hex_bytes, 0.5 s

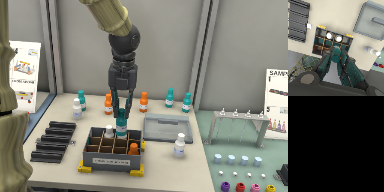R -39 443 728, 0 100 0, 100 0 -3, 20. Camera 639, 3 47 88, 100 -7 0

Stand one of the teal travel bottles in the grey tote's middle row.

7FE8058FA80E803801FFC
